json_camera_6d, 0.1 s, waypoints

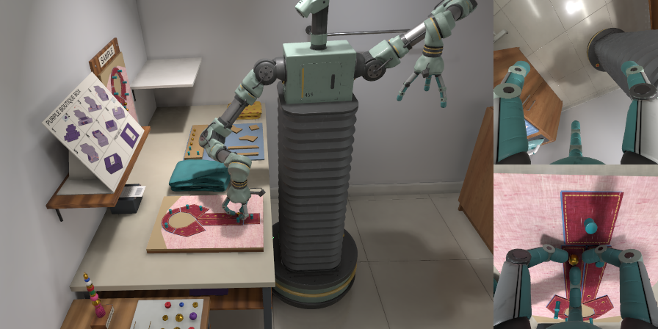R -33 205 1592, -3 84 54, -51 45 -73, 24, tips 0 -21 132, 16 9 132, -18 9 133. L 627 -243 1392, 5 83 55, -100 5 2, 142, tips 0 82 147, 71 -41 147, -71 -41 147. Base. Camera 1073, -5 -84 -55
{"right": {"position": [-0.033, 0.205, 1.592], "rotation": [0.857, 0.303, -0.416, -0.514, 0.453, -0.729], "gripper": 0.024, "thumb": [0.000, -0.021, 0.132], "index": [0.016, 0.009, 0.132], "middle": [-0.018, 0.009, 0.133]}, "left": {"position": [0.627, -0.243, 1.392], "rotation": [0.010, 0.550, -0.835, -0.999, 0.049, 0.020], "gripper": 0.142, "thumb": [0.000, 0.082, 0.147], "index": [0.071, -0.041, 0.147], "middle": [-0.071, -0.041, 0.147]}, "base": [0.000, 0.000, 0.000]}

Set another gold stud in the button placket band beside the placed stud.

{"right": {"position": [-0.033, 0.205, 1.592], "rotation": [0.857, 0.317, -0.407, -0.514, 0.452, -0.729], "gripper": 0.027, "thumb": [0.000, -0.022, 0.132], "index": [0.018, 0.011, 0.132], "middle": [-0.019, 0.010, 0.133]}, "left": {"position": [0.627, -0.243, 1.392], "rotation": [0.010, 0.549, -0.836, -0.999, 0.049, 0.020], "gripper": 0.142, "thumb": [0.000, 0.082, 0.147], "index": [0.071, -0.041, 0.147], "middle": [-0.071, -0.041, 0.147]}, "base": [0.000, 0.000, 0.000]}
